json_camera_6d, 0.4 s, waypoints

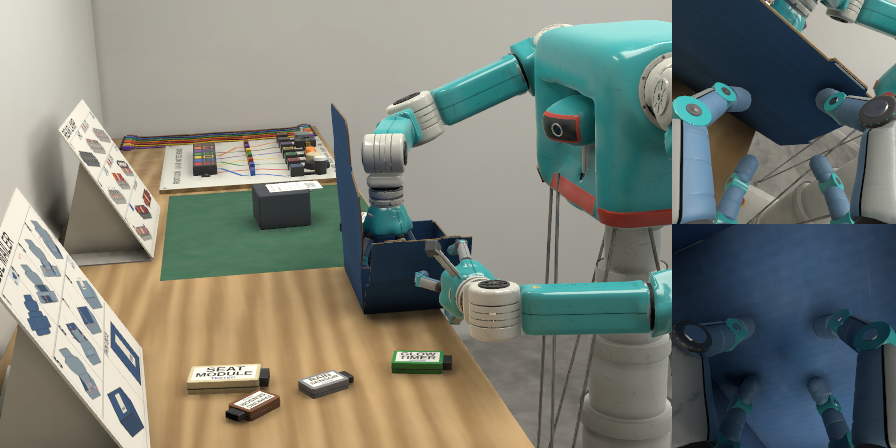R 93 87 1819, 5 96 26, 52 20 -83, 60, tips 0 -37 123, 37 0 123, 0 36 123, -35 0 123. L 173 80 1572, -16 -15 97, 7 -99 -14, 65, tips 0 39 123, 40 0 123, 0 -40 123, -39 0 123. Base. Camera 1372, -4 -97 -26
{"right": {"position": [0.093, 0.087, 1.819], "rotation": [0.852, -0.177, 0.493, 0.521, 0.195, -0.831], "gripper": 0.060, "thumb": [0.000, -0.037, 0.123], "index": [0.037, 0.000, 0.123], "middle": [0.000, 0.036, 0.123], "ring": [-0.035, 0.000, 0.123]}, "left": {"position": [0.173, 0.080, 1.572], "rotation": [-0.984, -0.046, -0.171, 0.072, -0.987, -0.144], "gripper": 0.065, "thumb": [0.000, 0.039, 0.123], "index": [0.040, 0.000, 0.123], "middle": [0.000, -0.040, 0.123], "ring": [-0.039, 0.000, 0.123]}, "base": [0.000, 0.000, 0.000]}

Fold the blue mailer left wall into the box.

{"right": {"position": [0.096, 0.098, 1.824], "rotation": [0.850, -0.203, 0.486, 0.522, 0.196, -0.830], "gripper": 0.062, "thumb": [0.000, -0.038, 0.124], "index": [0.037, 0.000, 0.123], "middle": [0.000, 0.037, 0.124], "ring": [-0.044, 0.000, 0.126]}, "left": {"position": [0.130, 0.048, 1.604], "rotation": [-0.797, -0.584, -0.153, 0.591, -0.806, -0.004], "gripper": 0.067, "thumb": [0.000, 0.041, 0.124], "index": [0.039, 0.000, 0.123], "middle": [0.000, -0.039, 0.122], "ring": [-0.039, 0.000, 0.123]}, "base": [0.000, 0.000, 0.000]}
